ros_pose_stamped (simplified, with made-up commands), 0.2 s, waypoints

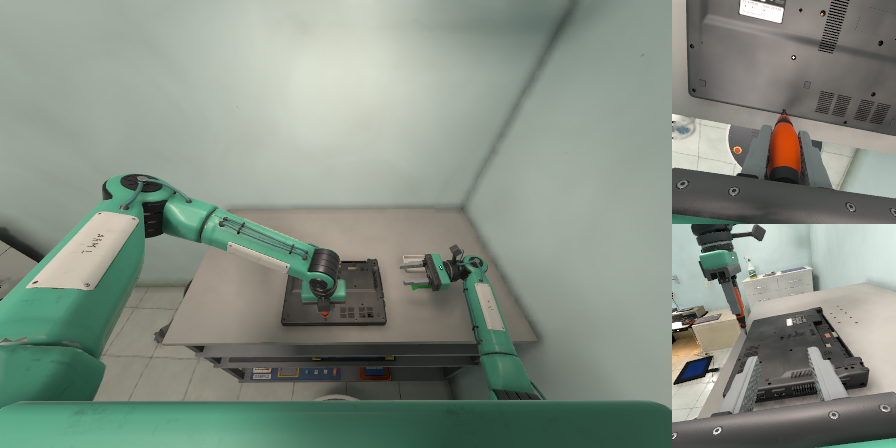R 525 -229 119, 0 99 -12, 100 0 0, 50. L 412 31 120, 0 1 -100, 3 -100 -1, 26. Base. Head 0 46. Camera 135 -1 759, 69 0 -72, 0 -100 0
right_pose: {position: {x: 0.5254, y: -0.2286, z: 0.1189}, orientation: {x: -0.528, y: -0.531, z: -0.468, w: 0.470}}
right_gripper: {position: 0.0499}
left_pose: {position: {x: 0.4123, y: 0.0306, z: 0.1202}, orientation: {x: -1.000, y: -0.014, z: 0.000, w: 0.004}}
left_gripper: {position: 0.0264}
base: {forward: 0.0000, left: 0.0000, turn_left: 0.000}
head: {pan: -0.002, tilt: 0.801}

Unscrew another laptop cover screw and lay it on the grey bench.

right_pose: {position: {x: 0.5257, y: -0.2286, z: 0.1183}, orientation: {x: -0.528, y: -0.531, z: -0.468, w: 0.470}}
left_pose: {position: {x: 0.4122, y: 0.0312, z: 0.1146}, orientation: {x: -0.960, y: -0.282, z: 0.002, w: -0.001}}
left_gripper: {position: 0.0000}
base: {forward: -0.0001, left: -0.0002, turn_left: 0.000}
